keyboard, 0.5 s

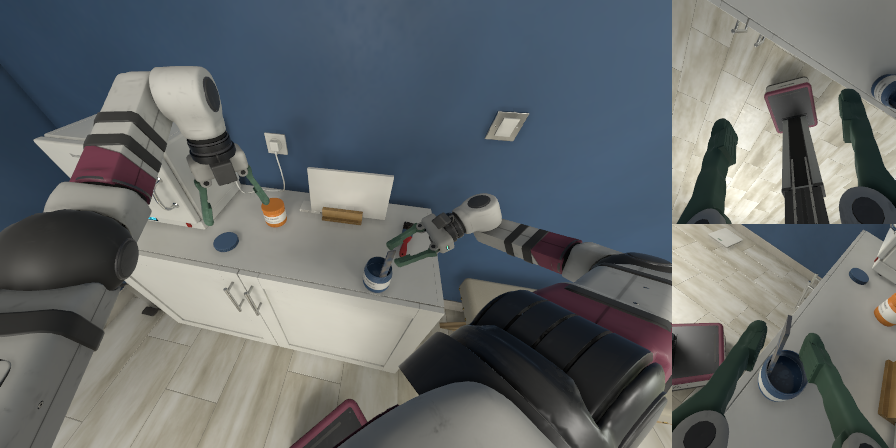R 151 444 338, -85 49 -18, -23 -5 97, 35. L -205 307 350, 0 100 0, 84 0 55, 100. Camera 1475, 0 71 70, 100 0 0

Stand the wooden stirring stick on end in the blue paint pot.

R> d58 r36 w11
